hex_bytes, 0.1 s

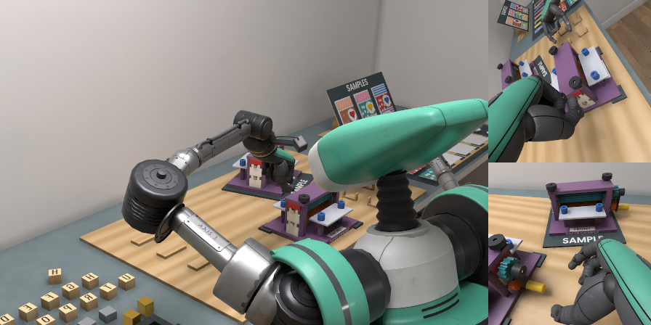R 315 664 1583, -41 76 -50, -77 0 63, 38, tips 15 10 124, 15 83 126, 6 43 74, -10 40 66, -22 39 60. L 96 585 1291, 1 100 1, -52 1 -85, 0, tips 35 -65 102, 20 -42 64, 6 -40 64, -10 -37 58, -22 -37 54. Base. Camera 1566, 1 37 93, 100 -2 0

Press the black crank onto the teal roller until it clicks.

8567D977980080080096B800800800800800800800800800800800800800800800800800800800800800FFF800800800800800800800800800800800800800800800800800800
